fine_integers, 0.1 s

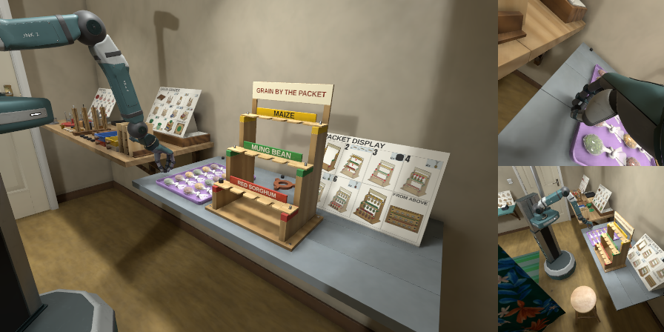R 371 470 48, -4 4 -100, 64 77 0, 8, tips 15 36 124, 25 58 125, 5 59 125. Base. Camera 815 -570 446, -4 94 -33, 100 6 4
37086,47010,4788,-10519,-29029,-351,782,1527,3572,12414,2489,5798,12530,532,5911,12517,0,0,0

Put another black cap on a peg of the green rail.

39974,43331,7070,-11640,-28544,-128,0,1743,5807,11535,2205,4675,12087,520,4744,11958,-32,0,0
